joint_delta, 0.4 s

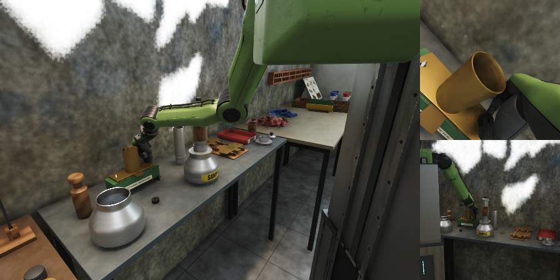R joints 10 29 72 -56 27, 499 -476 106, -13 -21 -97, 86 -50 0, 12, tips 17 28 125, 15 64 125, 6 45 63, -10 43 56. Torso joints 917. Base. Camera 170 320 480, 8 -94 -34, -100 -7 -2

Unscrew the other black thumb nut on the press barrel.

R501499499500499501t500498500i500502500r500500500 B500500500
